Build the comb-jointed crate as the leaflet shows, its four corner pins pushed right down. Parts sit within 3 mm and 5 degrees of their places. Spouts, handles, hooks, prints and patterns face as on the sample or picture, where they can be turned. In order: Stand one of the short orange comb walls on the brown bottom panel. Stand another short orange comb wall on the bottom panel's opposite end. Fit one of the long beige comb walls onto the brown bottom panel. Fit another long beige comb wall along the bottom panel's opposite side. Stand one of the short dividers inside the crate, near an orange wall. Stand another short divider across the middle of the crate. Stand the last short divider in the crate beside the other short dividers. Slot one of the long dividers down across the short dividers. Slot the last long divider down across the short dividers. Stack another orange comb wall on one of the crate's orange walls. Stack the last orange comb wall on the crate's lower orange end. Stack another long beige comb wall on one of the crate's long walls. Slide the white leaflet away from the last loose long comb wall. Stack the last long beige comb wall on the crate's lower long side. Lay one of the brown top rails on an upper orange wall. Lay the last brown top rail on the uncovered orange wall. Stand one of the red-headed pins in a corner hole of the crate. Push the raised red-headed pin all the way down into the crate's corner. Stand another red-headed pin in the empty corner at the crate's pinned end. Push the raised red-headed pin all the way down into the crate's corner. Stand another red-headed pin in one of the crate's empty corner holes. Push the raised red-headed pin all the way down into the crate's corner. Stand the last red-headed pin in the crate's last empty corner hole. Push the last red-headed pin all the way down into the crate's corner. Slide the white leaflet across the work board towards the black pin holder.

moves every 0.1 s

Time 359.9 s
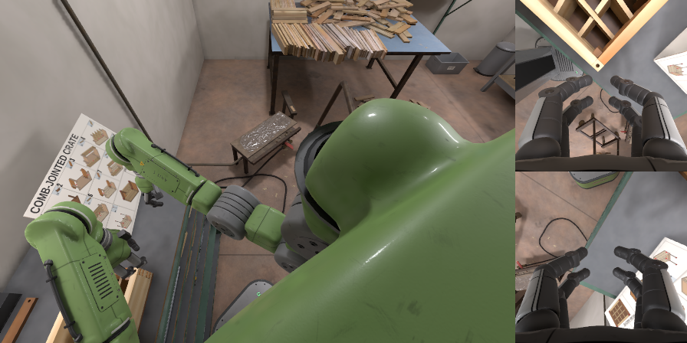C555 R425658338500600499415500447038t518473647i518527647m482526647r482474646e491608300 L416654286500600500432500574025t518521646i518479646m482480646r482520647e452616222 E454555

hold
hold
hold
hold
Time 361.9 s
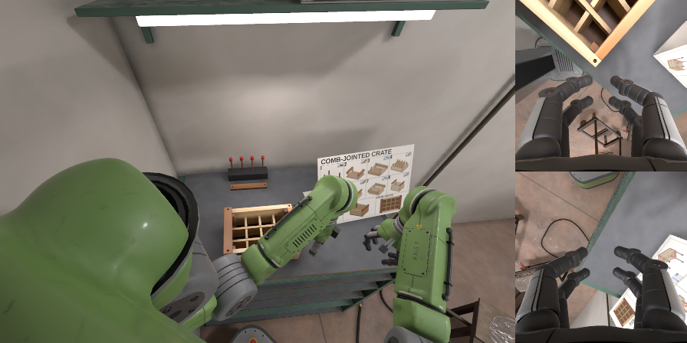C546 R605660313500600500445500584038t518473647i518527647m482526647r482474646e568611246 L553656322500600500572500569025t518521646i518479646m482480646r482520647e490619284 E543546

E548495
hold
hold
hold
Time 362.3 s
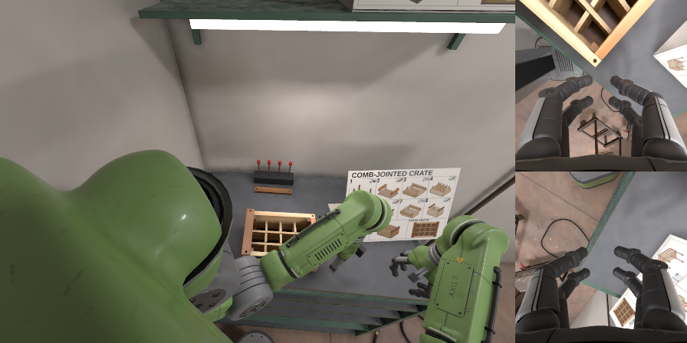C546 R613660300500600500455500590038t518473647i518527647m482526647r482474646e570611238 L563656315500600500580500560025t518521646i518479646m482480646r482520647e496619285 E550546

hold
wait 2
L496500505500498500500t500503500i500497500m500496500r500503500
L493500513500496500500t500509500i500491500m500491500r500509500e499496503
L488501525500494500500t500514500i500486500m500486500r500514500e499497505
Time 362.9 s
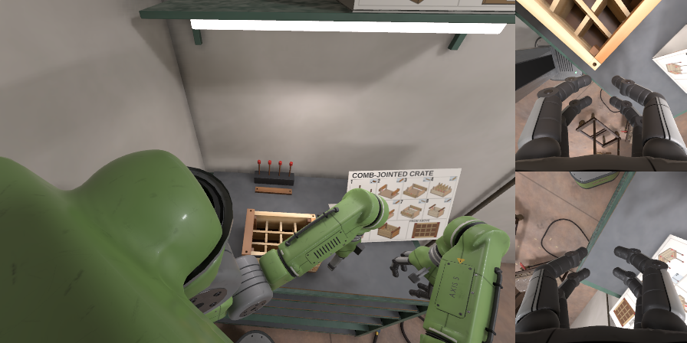C546 R613661300500600500456500590038t518473647i518527647m482526647r482474646e569611238 L561657318500600500578500562032t518524647i518476646m482476646r482523647e496618285 E550546

L484502535500491500500t500516500i500483500m500483500r500517500e500500508
L480504544500489500500t500517500i500482500m500482500r500518500e501501511
L477504548501487500500t500517500i500482500m500481500r500519500
L476504551501486500500t500512500i500487500
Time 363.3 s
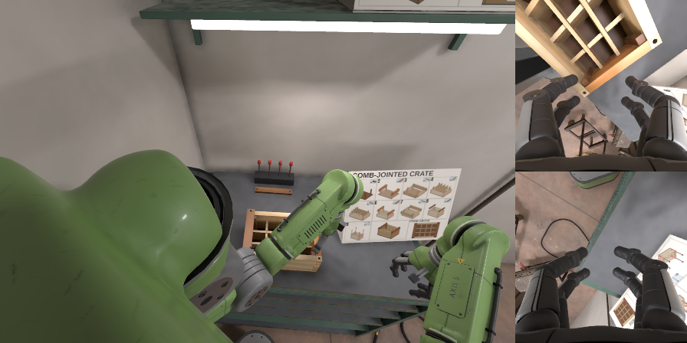C546 R613660300500600500456500590038t518473647i518527647m482526647r482474646e570611238 L555658333500600499570501572069t518543647i518458647m482458646r482542647e496618290 E550546

L476504551501486500500
L476504551501486500500
L477504551501487500500
L477504551501487500500
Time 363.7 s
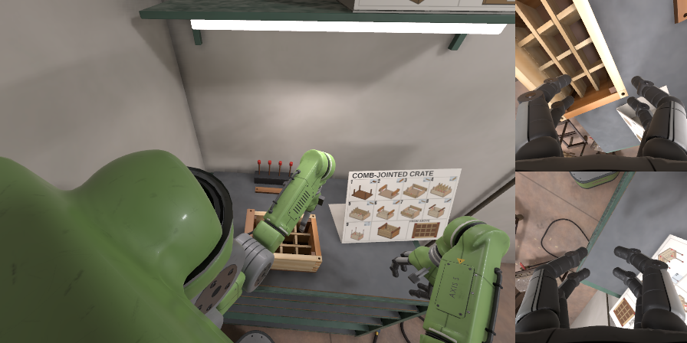C546 R613660300500600500456500590038t518473647i518527647m482526647r482474646e570611238 L545660354500600499554501584087t518552647i518449646m482448646r482552647e498619299 E550546

L477505551501486501500
L477508551501486501500
L477511551501487500500
L478516549502487500500
